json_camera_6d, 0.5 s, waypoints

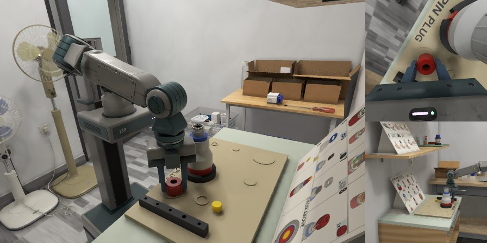R -22 160 563, 6 93 38, 99 -10 10, 42. Camera 394, -6 -92 -38
{"arm": {"position": [-0.022, 0.160, 0.563], "rotation": [-0.128, -0.366, 0.922, 0.990, -0.099, 0.098], "gripper": 0.042}}

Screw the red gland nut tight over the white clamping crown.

{"arm": {"position": [-0.020, 0.089, 0.539], "rotation": [-0.184, -0.359, 0.915, 0.981, -0.121, 0.150], "gripper": 0.032}}
